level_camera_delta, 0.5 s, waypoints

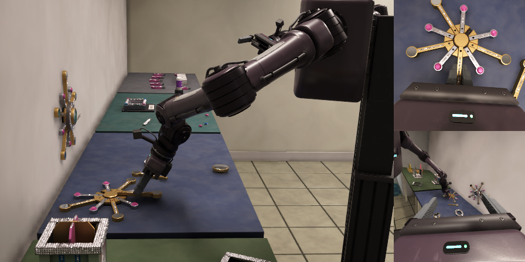R 214 141 1701, -65 7 -75, -71 -39 58, 110. L -153 507 1186, -50 86 0, 0 0 100, 10. Base. Camera 539, 1 27 96, 100 -3 0

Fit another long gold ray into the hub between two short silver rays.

R500500500500500500500 L501513500500500500490
